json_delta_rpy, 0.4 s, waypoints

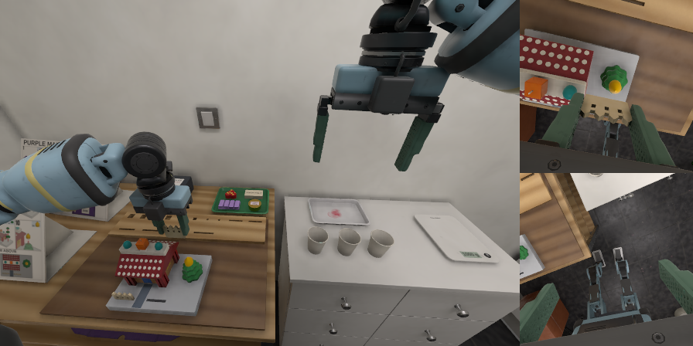R 426 -73 441, 0 0 -100, 0 -100 0, 110. L 416 297 203, 1 0 -100, 15 -99 0, 49. Base. Camera 141 19 579, 82 18 -54, 21 -98 0

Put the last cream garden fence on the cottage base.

{"right": {"position": {"x": 0.0, "y": 0.1, "z": -0.1}, "rotation": {"roll": -0.1, "pitch": 0.0, "yaw": 0.0}}, "left": {"position": {"x": -83.2, "y": 29.9, "z": -11.6}, "rotation": {"roll": -0.6, "pitch": 0.4, "yaw": 0.0}, "grip": 0.38}, "base": {"forward": -0.1, "left": 0.1, "turn_left": 0.0}}
